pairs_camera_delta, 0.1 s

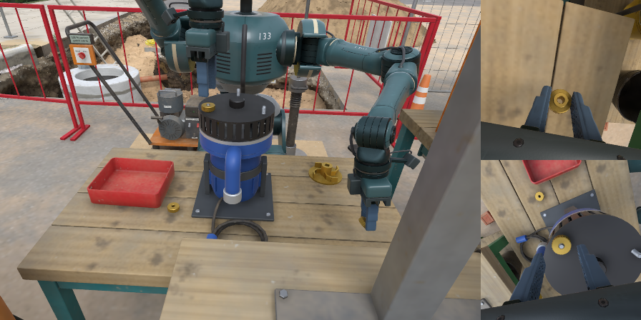R -71 -158 660, -3 85 53, 21 -52 83, 44. L 285 134 681, 12 90 42, -10 43 -90, 27. Base. Camera 1260, 3 -85 -53

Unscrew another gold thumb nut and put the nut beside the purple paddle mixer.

R: position x=+0 y=+0 z=+0 | L: position x=-2 y=-3 z=+7 rotation rx=+0.6 ry=-11.4 rz=+10.6 grip=-27 | base forward=+0 left=+0 turn_left=+0.0
